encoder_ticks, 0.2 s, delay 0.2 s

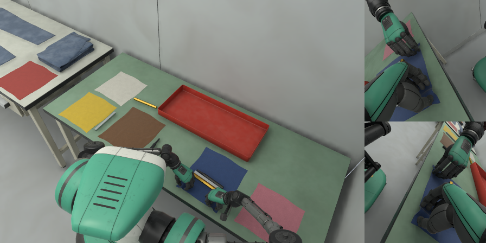R joints -58 115 31 117 126 -28 -68, 373 -197 15, 1 0 -100, 14 99 0, 21, tips 15 29 125, 21 65 125, 4 66 125, -13 66 121, -27 67 109. L joints 55 35 -69 105 77 -60 -34, 393 -20 15, 0 -1 -100, 3 100 -1, 20, tips 15 -29 124, 21 -65 126, 4 -63 126, -12 -63 122, -28 -67 109. Torso joints 253. Base. Camera -202 -317 1274, 58 31 -76, 49 -87 3
1390,3353,2399,3381,3484,1729,1280,21,15,29,125,21,65,125,4,66,125,-13,66,121,-27,67,109,2670,2448,1260,3243,2920,1361,1661,20,15,-29,124,21,-65,126,4,-63,126,-12,-63,122,-28,-67,109,253,0,0,2048

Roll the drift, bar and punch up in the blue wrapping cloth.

1381,3367,2404,3381,3486,1740,1287,6,15,37,125,21,56,126,4,59,125,-13,59,121,-28,58,109,2671,2435,1256,3234,2913,1361,1666,5,15,-35,124,21,-55,126,4,-54,126,-12,-53,122,-28,-58,110,253,0,0,2048
